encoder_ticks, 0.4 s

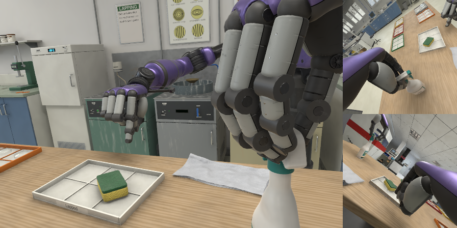R joints 74 -8 -77 45 117 -24 -54, 892 387 96, 19 56 -81, 26 77 59, 0, tips 37 77 140, 30 82 217, 10 76 130, -17 71 116, -39 68 104. L joints -21 87 42 87 92 -71 -10, 655 889 259, 0 0 -100, -100 8 0, 27, tips 27 -56 218, 37 -109 219, 7 -109 219, -22 -108 213, -48 -113 191. Torso joints 499. Camera 825 1170 373, -10 -96 -26, -99 13 -7
2886,1952,1169,2563,3380,1779,1429,0,37,77,140,30,82,217,10,76,130,-17,71,116,-39,68,104,1806,3037,2521,3042,3099,1242,1937,27,27,-56,218,37,-109,219,7,-109,219,-22,-108,213,-48,-113,191,499

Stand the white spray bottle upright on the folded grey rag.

2886,1952,1169,2563,3380,1780,1429,0,37,77,140,30,84,218,10,76,130,-17,71,116,-39,68,104,1806,3036,2521,3042,3099,1241,1937,22,27,-55,218,37,-102,219,7,-103,219,-22,-99,213,-48,-104,191,499
